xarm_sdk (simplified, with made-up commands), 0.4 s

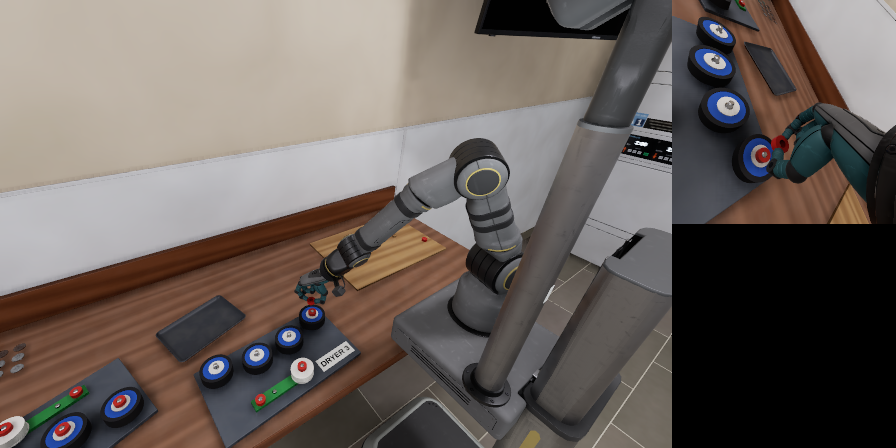R 350 316 925, 0 0 -100, 81 58 0, 8, tips 14 24 91, 15 52 92, 6 37 53. Base. Camera -183 633 1540, 69 -51 -51, -58 -81 3
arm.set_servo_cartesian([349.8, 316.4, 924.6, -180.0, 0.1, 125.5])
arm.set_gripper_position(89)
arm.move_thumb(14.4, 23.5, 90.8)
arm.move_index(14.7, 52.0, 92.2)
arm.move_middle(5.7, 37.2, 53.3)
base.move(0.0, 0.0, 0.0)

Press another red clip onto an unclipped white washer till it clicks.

arm.set_servo_cartesian([325.7, 396.0, 913.7, -179.9, 0.0, 130.6])
arm.set_gripper_position(0)
arm.move_thumb(14.2, 28.4, 88.9)
arm.move_index(16.0, 45.9, 89.6)
arm.move_middle(5.7, 37.3, 53.3)
base.move(-0.1, 0.0, 0.0)
